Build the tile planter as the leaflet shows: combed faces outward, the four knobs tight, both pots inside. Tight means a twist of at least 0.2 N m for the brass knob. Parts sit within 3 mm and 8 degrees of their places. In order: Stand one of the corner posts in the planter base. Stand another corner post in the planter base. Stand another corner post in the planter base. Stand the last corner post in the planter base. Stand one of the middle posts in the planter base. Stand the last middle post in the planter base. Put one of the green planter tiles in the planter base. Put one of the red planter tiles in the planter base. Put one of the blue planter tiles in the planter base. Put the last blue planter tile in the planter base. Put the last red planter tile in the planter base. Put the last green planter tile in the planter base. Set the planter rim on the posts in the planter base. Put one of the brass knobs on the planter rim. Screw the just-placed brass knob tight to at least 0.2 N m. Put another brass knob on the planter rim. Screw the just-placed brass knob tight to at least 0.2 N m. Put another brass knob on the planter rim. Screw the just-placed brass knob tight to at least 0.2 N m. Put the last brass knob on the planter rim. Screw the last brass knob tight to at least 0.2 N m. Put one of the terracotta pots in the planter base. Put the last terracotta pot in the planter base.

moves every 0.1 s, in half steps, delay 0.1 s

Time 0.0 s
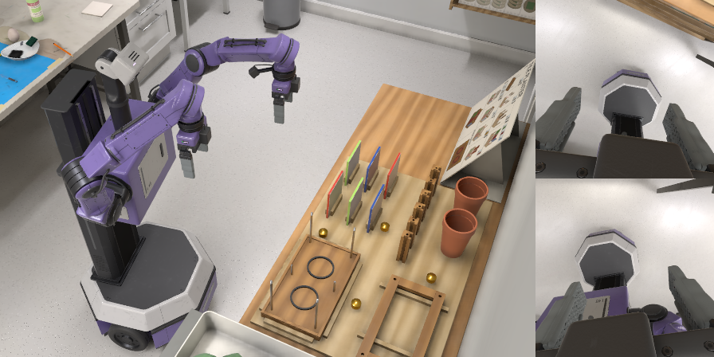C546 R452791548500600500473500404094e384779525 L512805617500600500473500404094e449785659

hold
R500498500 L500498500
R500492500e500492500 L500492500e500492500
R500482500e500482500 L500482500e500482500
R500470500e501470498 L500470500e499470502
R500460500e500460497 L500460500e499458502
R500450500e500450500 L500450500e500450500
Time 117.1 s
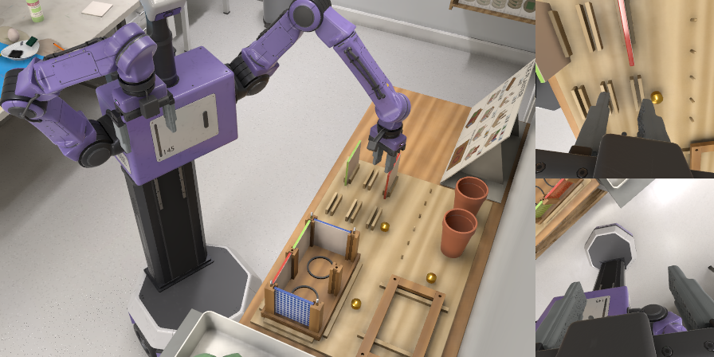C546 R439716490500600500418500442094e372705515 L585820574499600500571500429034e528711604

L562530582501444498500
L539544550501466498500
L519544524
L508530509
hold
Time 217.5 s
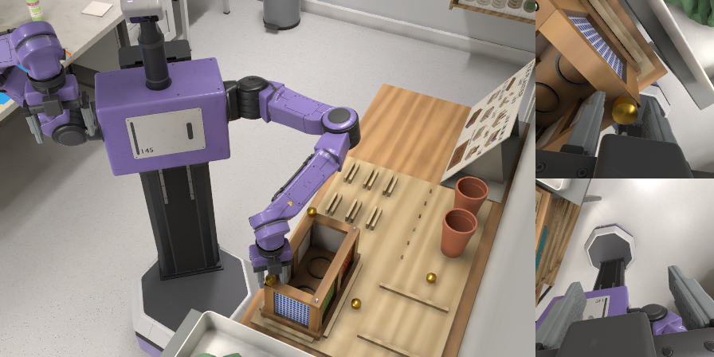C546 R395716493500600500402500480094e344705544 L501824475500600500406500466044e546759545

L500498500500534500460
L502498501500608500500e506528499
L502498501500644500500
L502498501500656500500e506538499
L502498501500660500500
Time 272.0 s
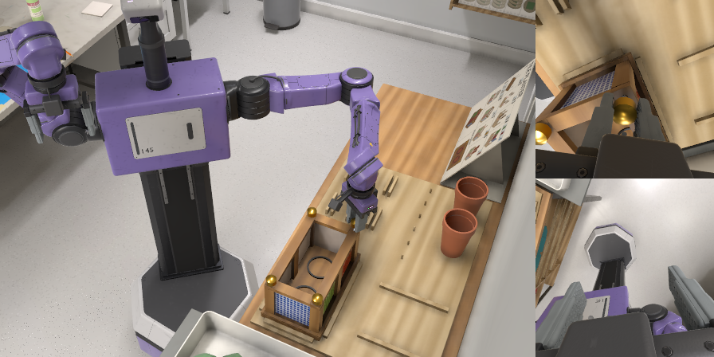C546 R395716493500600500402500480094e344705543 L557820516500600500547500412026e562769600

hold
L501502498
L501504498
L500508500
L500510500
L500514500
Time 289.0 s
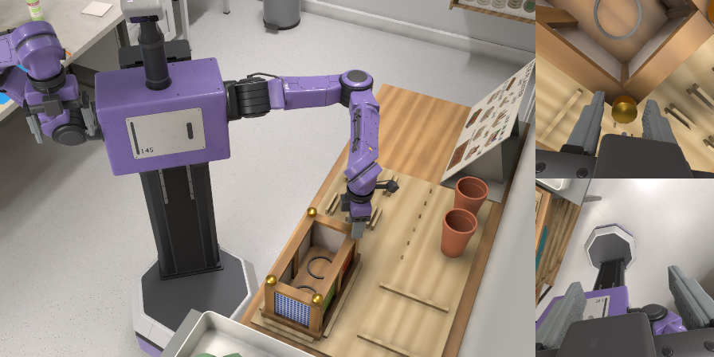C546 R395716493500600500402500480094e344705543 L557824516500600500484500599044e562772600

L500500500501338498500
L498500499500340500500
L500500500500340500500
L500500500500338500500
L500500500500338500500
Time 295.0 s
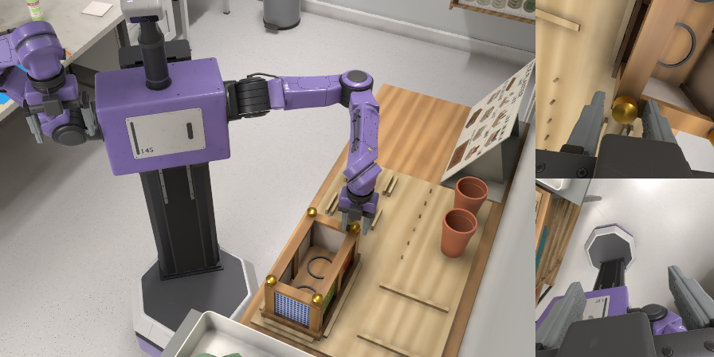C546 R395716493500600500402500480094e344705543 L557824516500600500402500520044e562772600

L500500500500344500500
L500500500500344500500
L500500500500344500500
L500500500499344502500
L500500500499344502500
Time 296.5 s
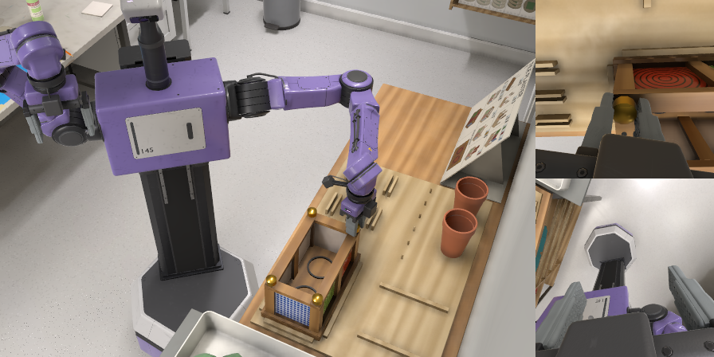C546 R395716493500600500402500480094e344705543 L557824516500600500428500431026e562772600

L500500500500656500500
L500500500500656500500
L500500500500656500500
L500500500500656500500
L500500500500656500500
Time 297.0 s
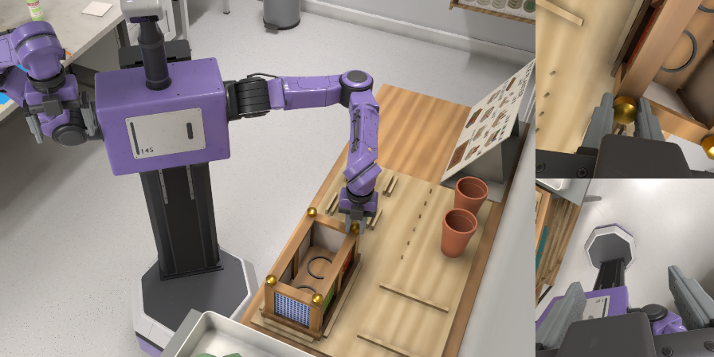C546 R395716493500600500402500480094e344705543 L557824516500600500405500530026e562772600

L500500500500656500500
L500500500500656500500
L500500500500656500500
L500500500500656500500
L500500500500656500500
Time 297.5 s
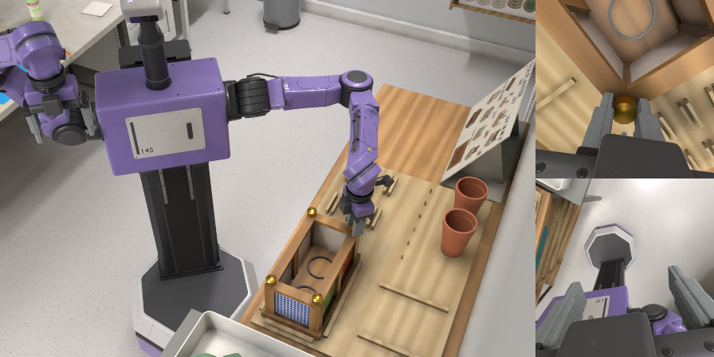C546 R395716493500600500402500480094e344705543 L557824516500600500481500598026e562772600

L500500500500656500500
L500500500500656500500
L501500498500656500500
L501500498500648500500
L501500498500608500500
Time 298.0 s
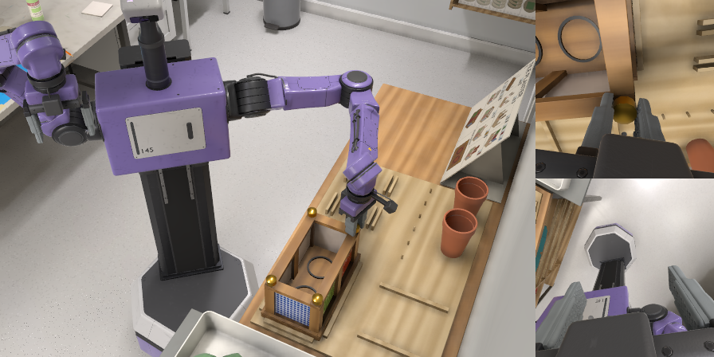C546 R395716494500600500402500480094e344705543 L557824516500600500577500564026e562772600

hold
L501500498500526500500
hold
hold
hold
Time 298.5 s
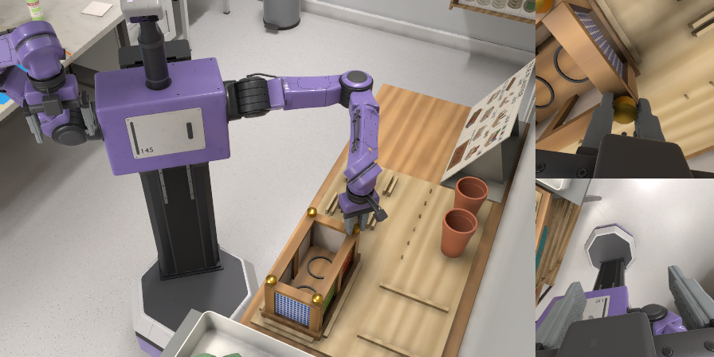C546 R395716494500600500402500480094e344705543 L557824516500600500595500532026e562772600

L500500500500550500500
L500500500500592500500
L500500500500590500500
hold
hold
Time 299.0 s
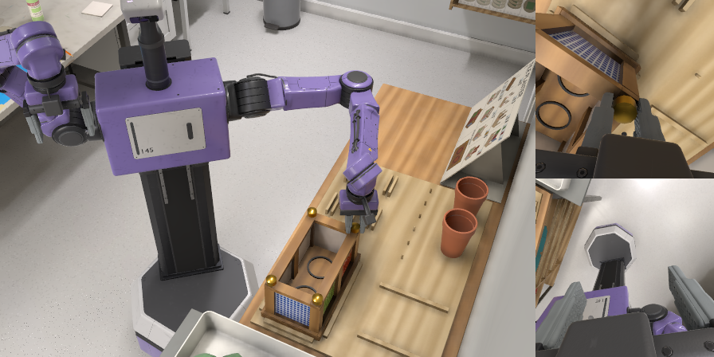C546 R395716493500600500402500480094e344705543 L557824516500600500600500494026e562772599

L500500500500510500500
hold
hold
hold
L500500500500510500500
L500500500500518500500
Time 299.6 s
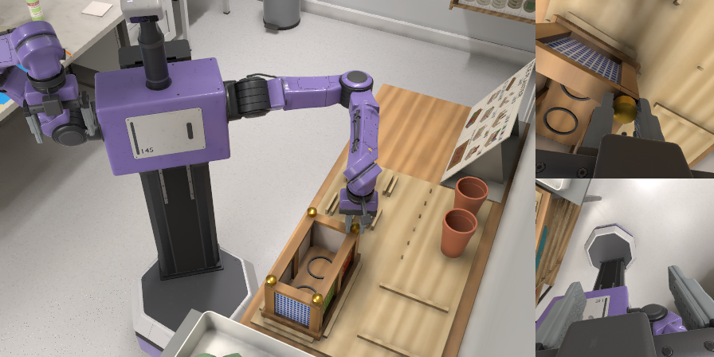C546 R395716493500600500402500480094e344705543 L557824516500600500599500488026e562772600

L500500500500518500500
hold
hold
L500500500500504500500
hold
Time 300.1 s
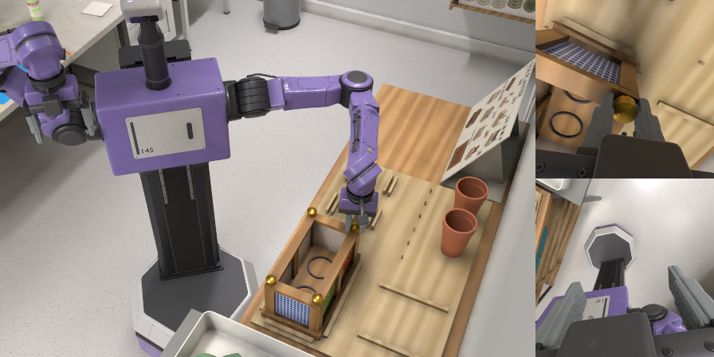C546 R395716493500600500402500480094e344705543 L557824516500600500598500480026e562772600

hold
L500500500500512500500
L500500500500520500500
hold
L500500500500512500500
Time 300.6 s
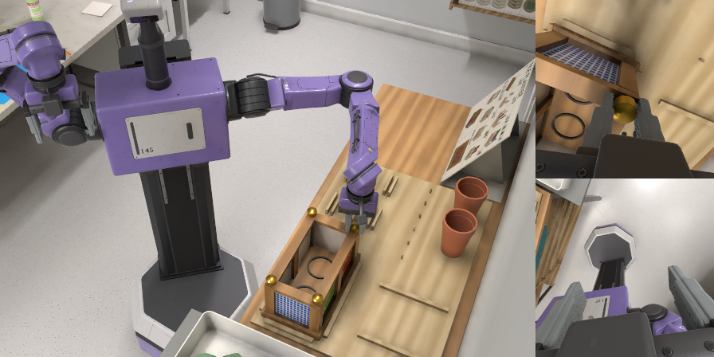C546 R395716493500600500402500480094e344705543 L557824516500600500597500475026e562772599

hold
hold
hold
L500500500500512500500
L500500500500520500500
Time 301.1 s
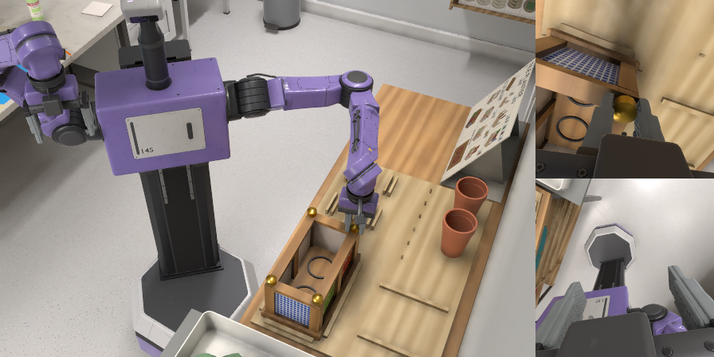C546 R395716493500600500402500480094e344705543 L557824516500600500596500471026e562772599

hold
L500500500500512500500
hold
hold
hold
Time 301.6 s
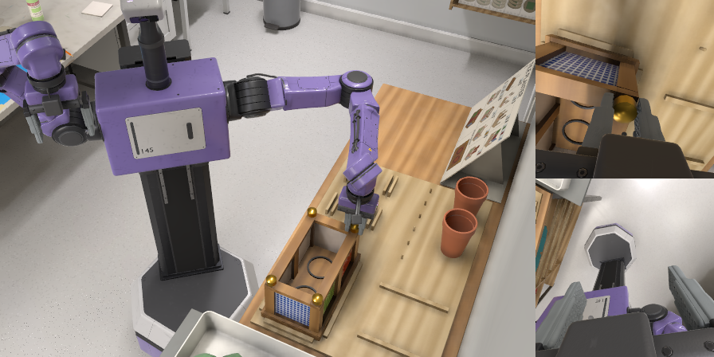C546 R395716493500600500402500480094e344705543 L557824516500600500593500463026e562772599

L500500500500512500500
L500500500500520500500
L500500500500520500500
hold
hold
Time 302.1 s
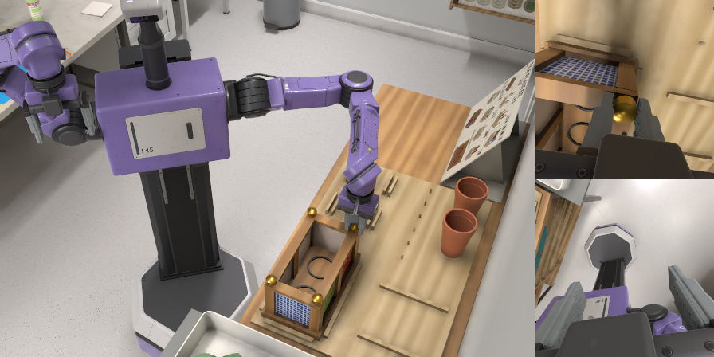C546 R395716494500600500402500480094e344705543 L557824516500600500590500457026e562772599

hold
hold
L500500500500502500512
hold
hold
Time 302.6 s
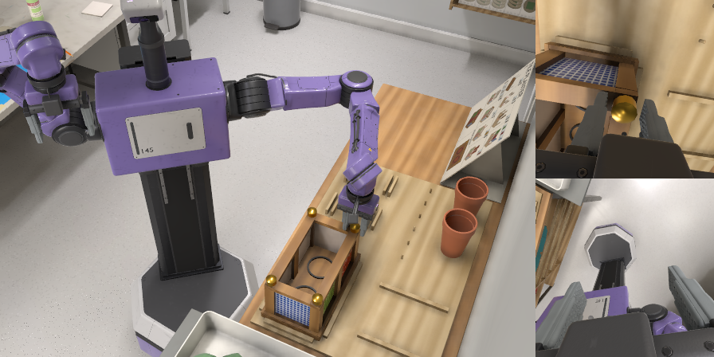C546 R395716493500600500402500480094e344705543 L557824516500600500589500454038e562772599

hold
L500494500
L500470500
L502442501500498500500
L512410502500492500500
L529394503500482500492
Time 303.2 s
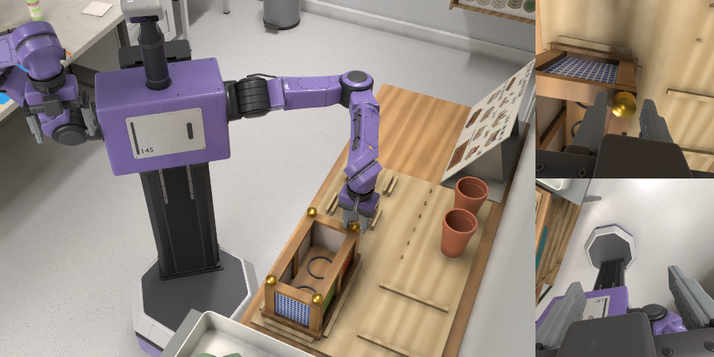C546 R395716493500600500402500480094e344705543 L557821516500600500589500454038e562772599

L567412504500462500500
L608448504500440500500
L645486506500420500500
L667512508500408500500
L679526510501400498500
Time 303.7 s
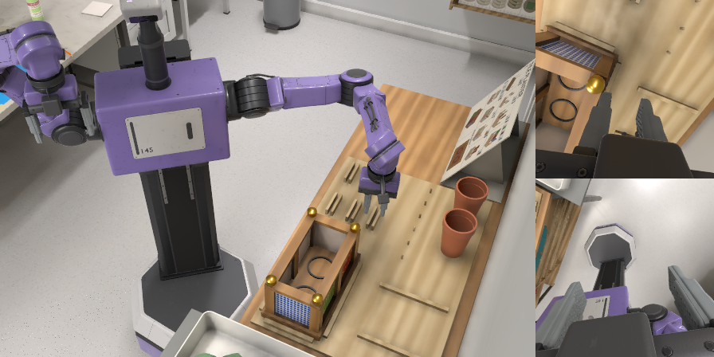C546 R395716493500600500402500480094e344705543 L571806516500600500598500481030e562769598

L683532511501398498500
L684532509500396497500
L681534510501398496500
L659540509501410496500
L630550506499428494500
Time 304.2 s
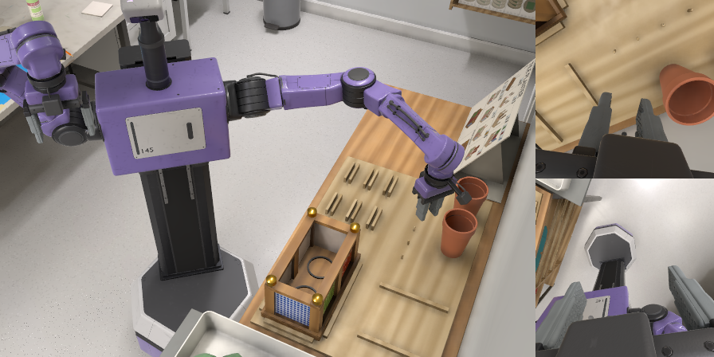C546 R395716494500600500402500480094e344705543 L607812517498600501588502548030e562761587

L586554503498454493500
L548554501
L523540501499490494500
hold
hold
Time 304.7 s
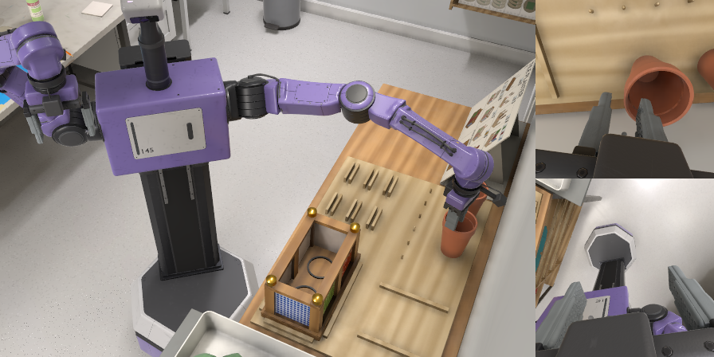C546 R395716493500600500402500480094e344705543 L623821517499600500568501573030e560761571

hold
hold
hold
L499520502
L499540504
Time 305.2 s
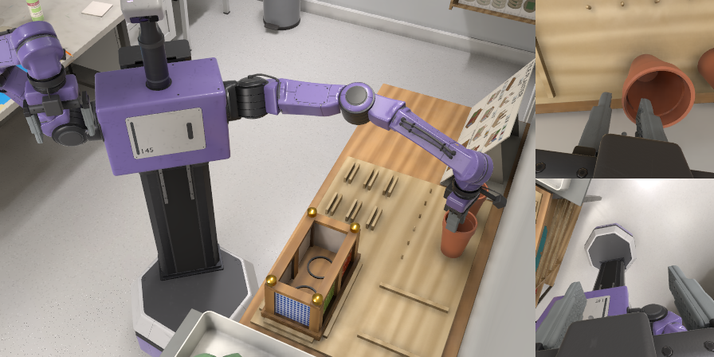C546 R395716493500600500402500480094e344705543 L624823517500600500567500574030e560761571

L499552504
L500552503
L499538502
L500524500
hold
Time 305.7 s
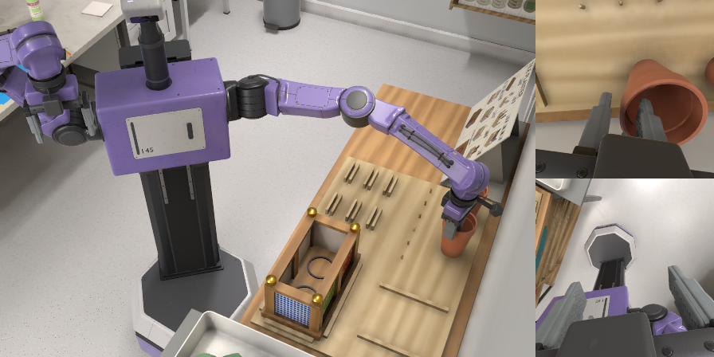C546 R395716493500600500402500480094e344705543 L624832518500600501567499574030e560764571

L500504500499500502470
hold
L500500500500500500500
hold
L500496500
L500476500
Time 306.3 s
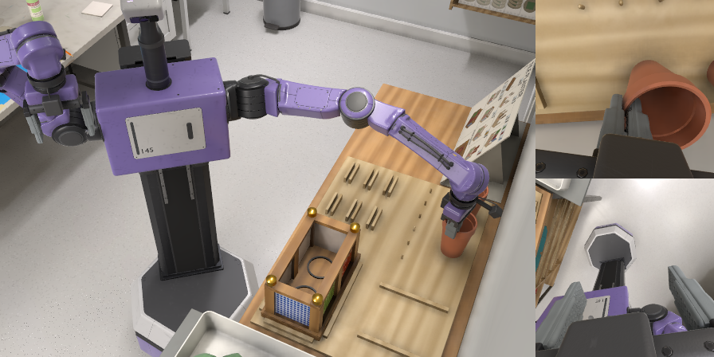C546 R395716493500600500402500480094e344705543 L624833518500600500567500574008e560764570

L500446500
L497402500
L494364501500498500500
L487342497500490500500e495456509
L472338493500476500500e494452513
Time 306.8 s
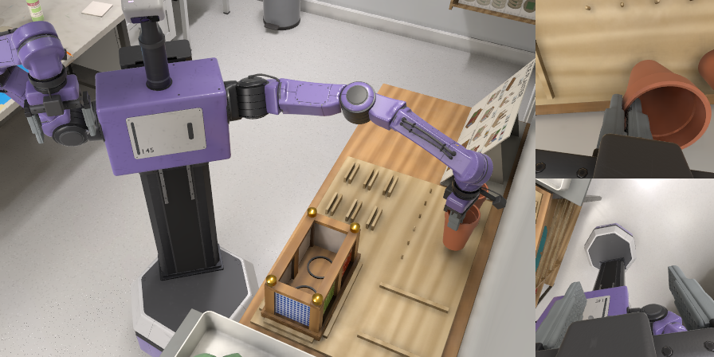C546 R396716493500600500402500480094e344705543 L624821518500600500567500574008e560760572

L440362482500446500500
L406392469501414498500
L374424458501386498500
L355446453501370498500
L343462451500360500500
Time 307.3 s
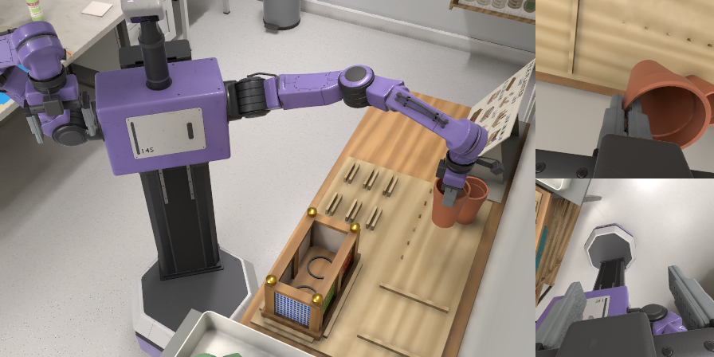C546 R396716493500600500402500480094e344705543 L611796514500600500532500595008e560752579

L339468450500358500500
L337470449502356501500
L337470449502356501500e480444496
L336470450502354501500
L338470452502354501500
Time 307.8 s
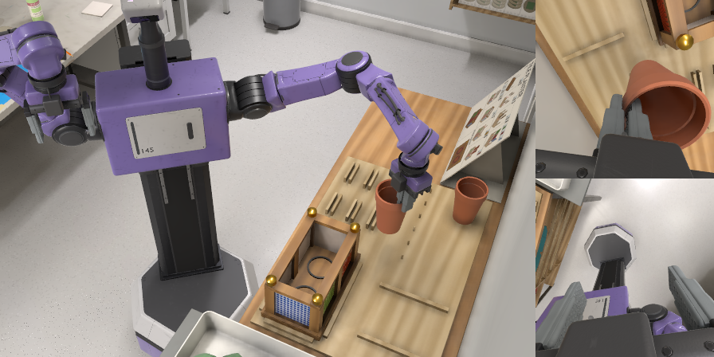C546 R395716493500600500402500480094e344705543 L584790505501600499449501586008e558745585

L338470452500354503500
L340472451500354503500e431396458
L343476451500358503500e420400452
L354488454502368501500e415410448
L378520462502390501500e430434450
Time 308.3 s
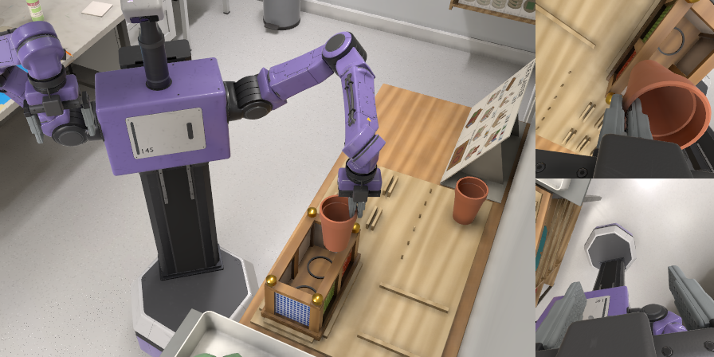C546 R395716493500600500402500480094e344705543 L552785496500600500400500504008e547726579

L406560472502418501500e452462455
L443606484500448503500e483496460
L472638493e506520461
L490652500e520536460
L497650500e522542458
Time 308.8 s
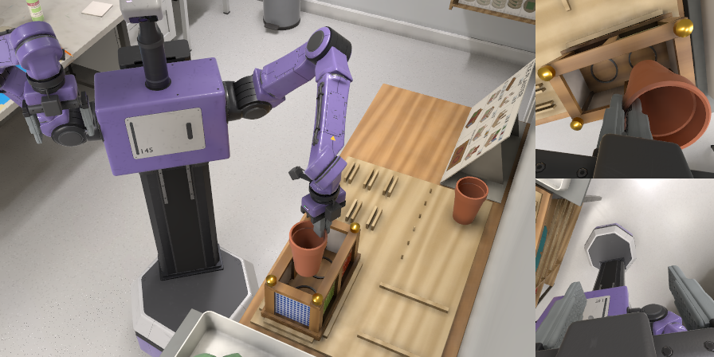C546 R395716493500600500402500480094e344705543 L531797489501600501418501443008e538719570

L496624502e518538463
L496592502e513530472
L496554502e508518484
Le504510493
hold
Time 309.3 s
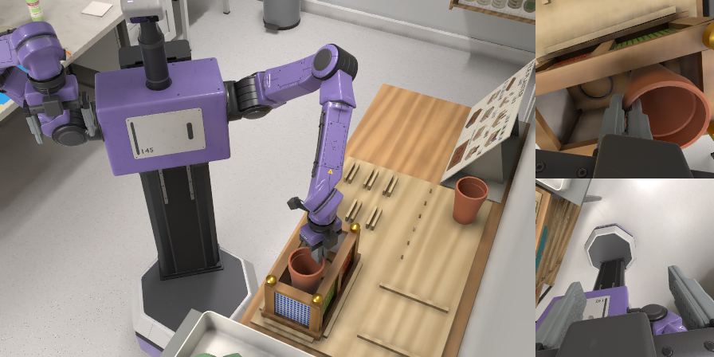C546 R395716493500600500402500480094e344705543 L531820489500600501419500442008e541726563

hold
hold
hold
L497514497
L498530496
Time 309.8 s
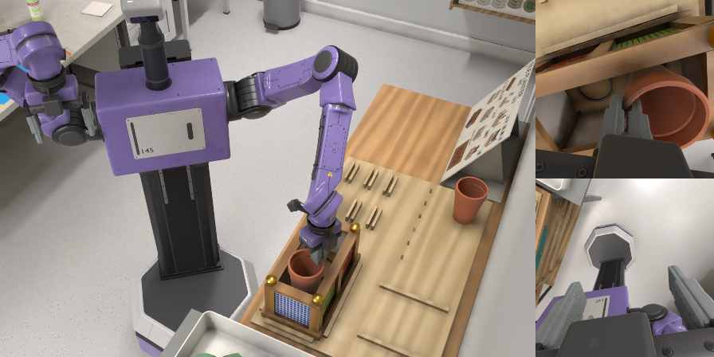C546 R395716493500600500402500480094e344705543 L531821489500600501419500442008e541726562

L497530497
hold
hold
hold
hold
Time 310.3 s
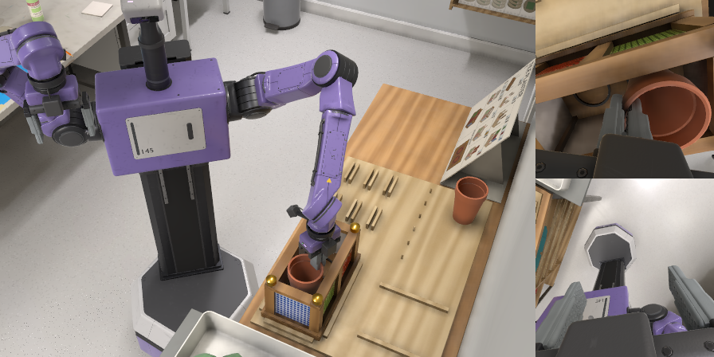C546 R395716493500600500402500480094e344705543 L531826489500600501419500442008e541727560

L500498500
hold
L500502500
L500506500
L499510502
L500510500
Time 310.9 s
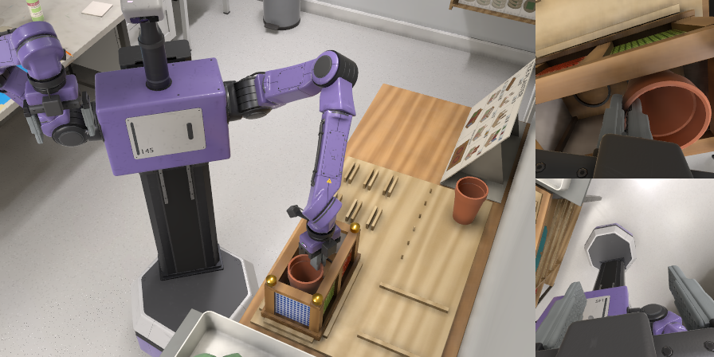C546 R395716493500600500402500480094e344705543 L531826489500600501419500442008e541728560

L500506500
hold
hold
L499502502498500499510
L499502502498500499509
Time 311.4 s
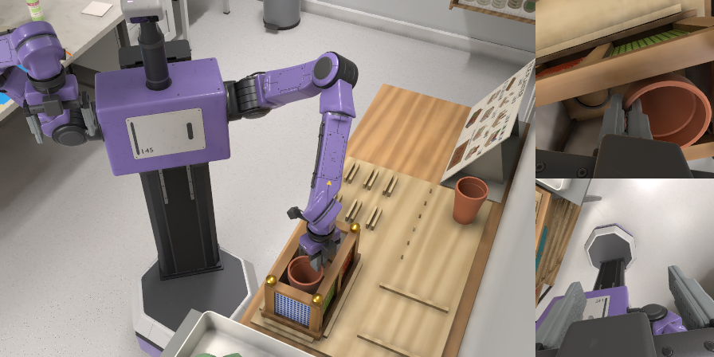C546 R395716493500600500402500480094e344705543 L531828489500600500419500442008e541728559

L500498500500500500500
L502478501e504496511
L506454502e504488524
L524430515e510482545
L547418528500500500513e515482564
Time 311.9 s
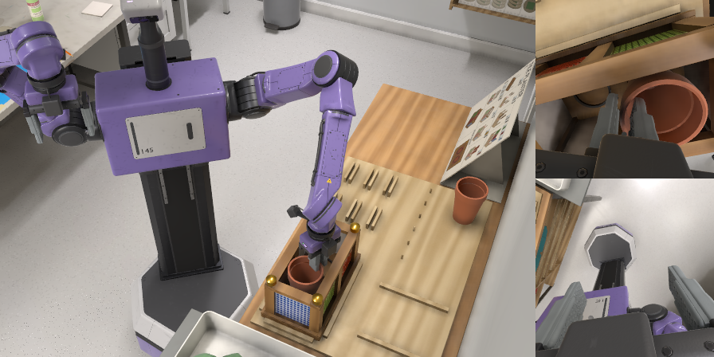C546 R395716493500600500402500480094e344705543 L531825489500600500419500442017e542727561

L581432549e529496584
L612458569e539514594
L634482582e546530598
L645496588e543538595
L646502590e528524580
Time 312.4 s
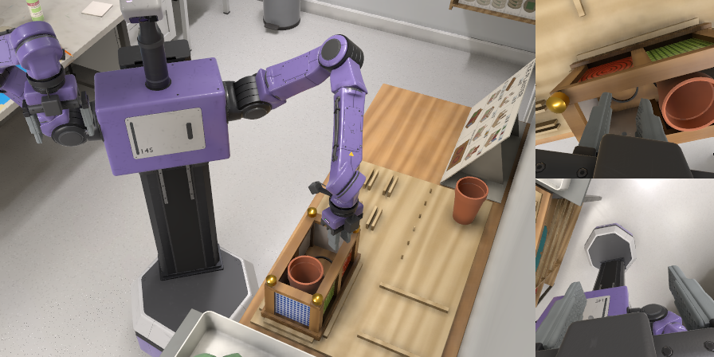C546 R395716493500600500402500480094e344705543 L547813498500600499419499442030e548728577

L645506588e490480544
L646504590e467452512
L649500589e464452496
L651498591e480474496
L651500591e492492488
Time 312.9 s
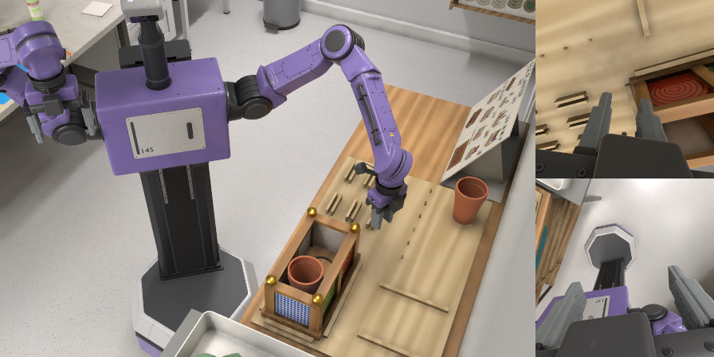C546 R395716493500600500402500480094e344705543 L576814515499600500419499442030e548725586

L652502592e499502476
L651502591e506512464
L649500589e514526455
L648500588e527546458
L647500585
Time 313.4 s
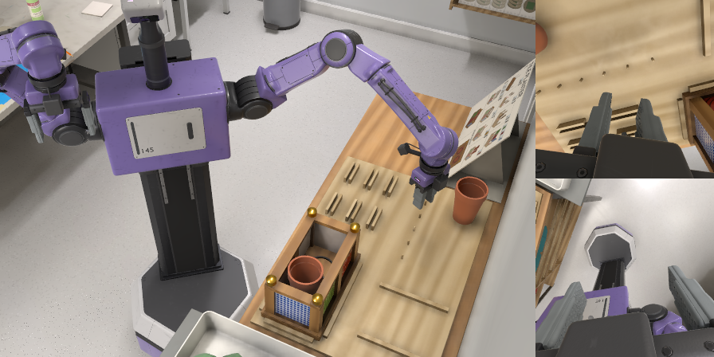C546 R395716494500600500402500480094e344705543 L606815532499600500419499442030e548726581

L644502583
L625516575
L600532564
L566546546
L537550528
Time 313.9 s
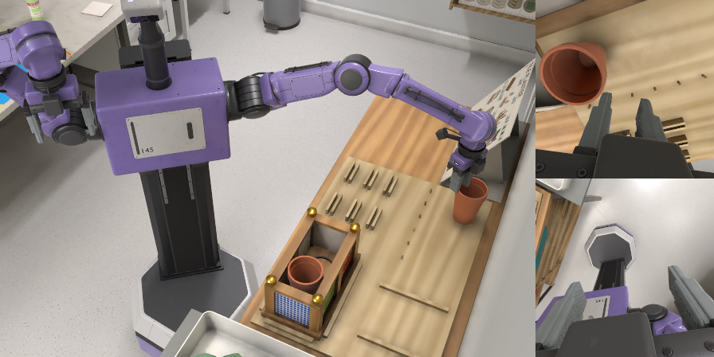C546 R396716494500600500402500480094e344705543 L633816546499600500418499442030e557745577

L515540513
hold
hold
hold
hold
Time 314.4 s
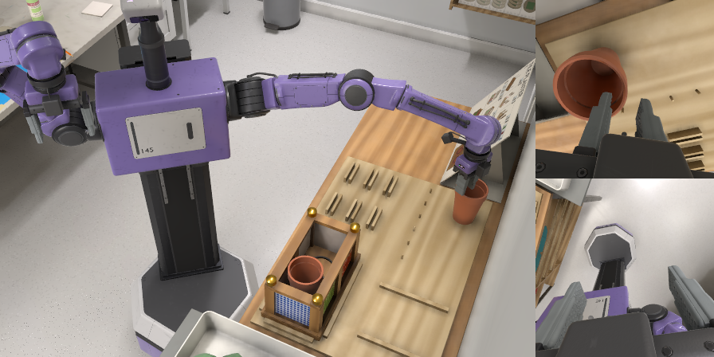C546 R395716493500600500402500480094e344705543 L638823550500600500419500442030e559753576

hold
L499520502
L499540502
L499552502
L500552500
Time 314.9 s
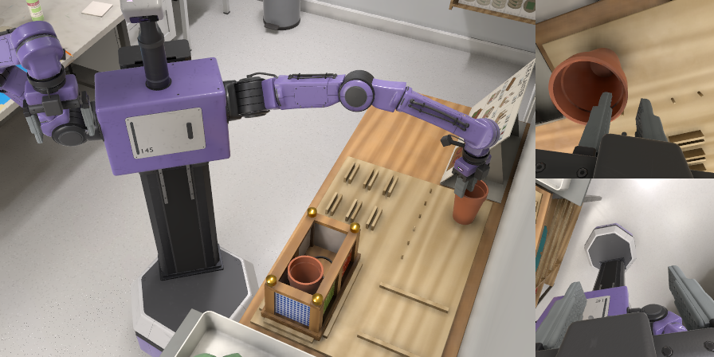C546 R395716493500600500402500480094e344705543 L638827550500600500419500442030e560754576

L500538500
L498524499
hold
L500504500500500500470
hold
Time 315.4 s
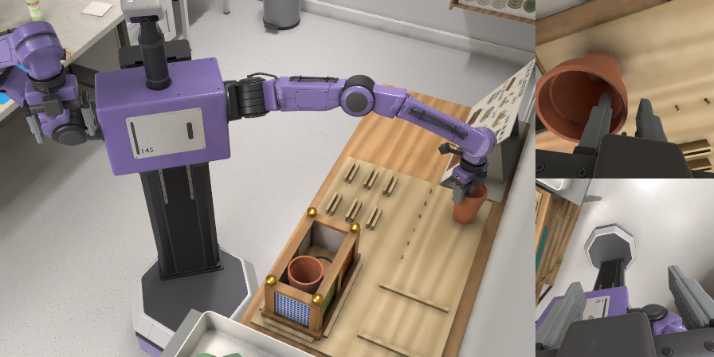C546 R395716493500600500402500480094e344705543 L638833550500600500419500442030e560758575

hold
hold
L498496499
L498472499
L497442497
L488396493
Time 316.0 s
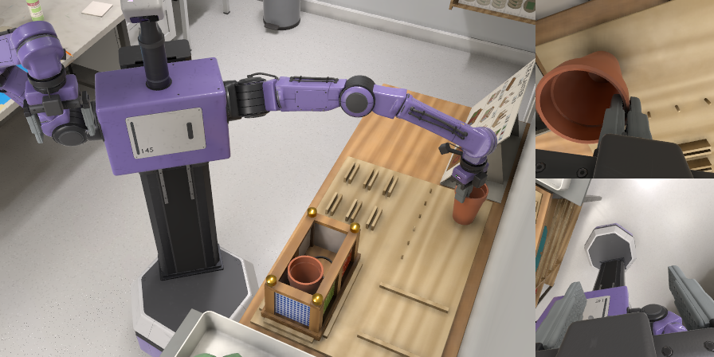C546 R395716493500600500402500480094e344705543 L638832550499600500419500442007e560758575

L469364487
L432362470
L395382455e432344516
L364410442e405340489
L346430438e384350456
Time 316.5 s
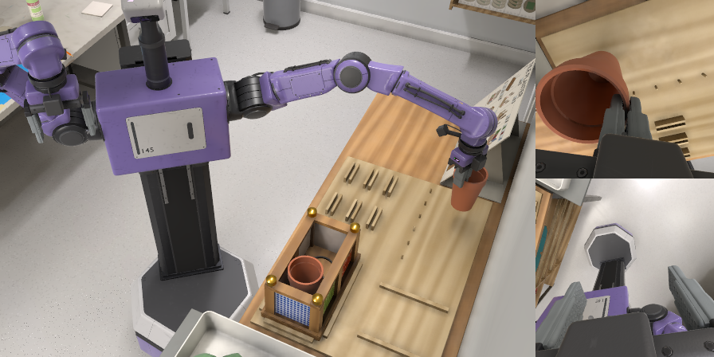C546 R396716494500600500402500480094e344705543 L629811545500600500419500442007e554738578

L338442436e367370435
L335448433e363392436
L334450431e359412441
L336452429e364428455
L334454428e358444455
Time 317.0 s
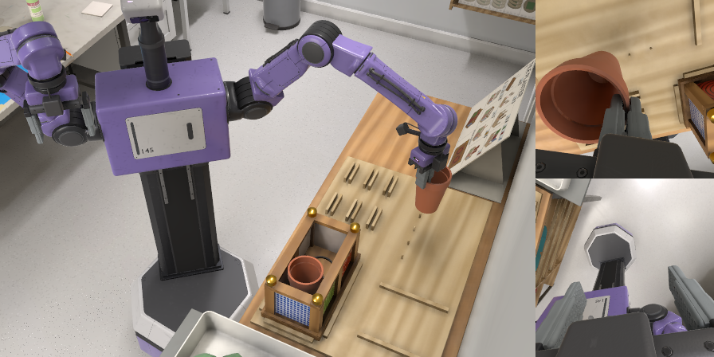C546 R395716493500600500402500480094e344705543 L598799532500600500419500442007e530712570

L334454428e357456463
L334454425e360466472
L334454425e357478473
L332454427e360486481
L335456426e370494491
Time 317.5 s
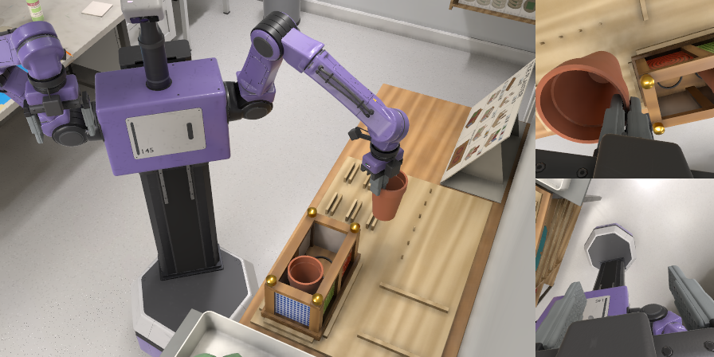C546 R395716493500600500402500480094e344705543 L566790518500600500419500441007e502703563

L337458428e391496509
L344470431
L369502441
L399544456e463506495
L438596472e498510477
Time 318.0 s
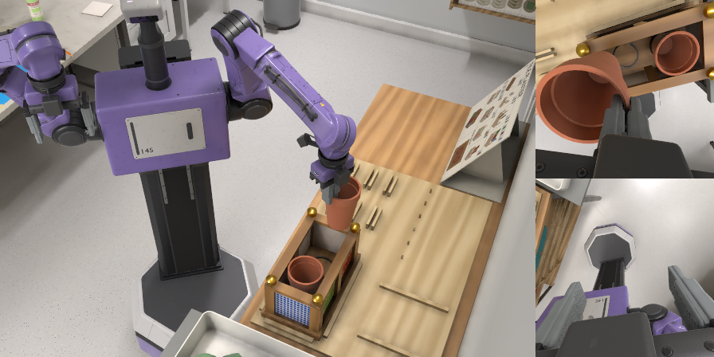C546 R395716493500600500402500480094e344705543 L537783506500600500419500441007e481702564

L467638486e520516457
L488662495
L494662501
L497636503
L497602503
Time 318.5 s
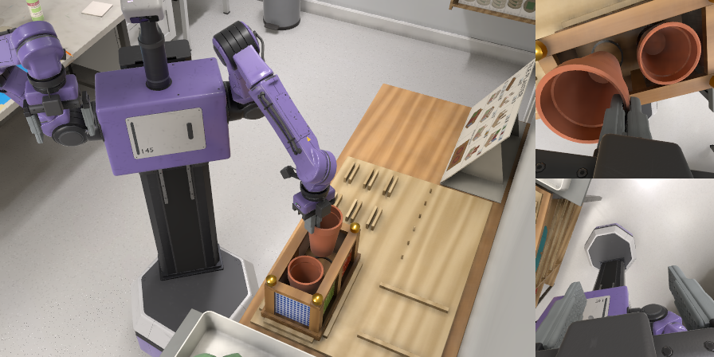C546 R395716493500600500402500480094e344705543 L527808501499600500419499442007e483706555

L497560503
L497530503
hold
hold
hold
